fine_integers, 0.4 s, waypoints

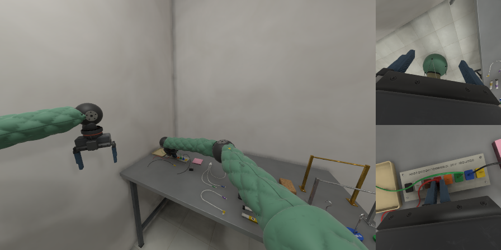R 1098 -364 29, 29 -47 -83, -80 -60 6, 9. L 732 102 294, 0 0 -100, 0 -100 0, 110. Camera 144 -38 592, 87 -41 -26, -43 -90 0
109790,-36357,2933,24609,-12104,7070,874,73231,10172,29420,-31414,-7,21,11000

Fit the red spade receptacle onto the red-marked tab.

109966,-36342,3121,24836,-12036,6720,39,73394,10040,29348,-31404,-9,53,11000
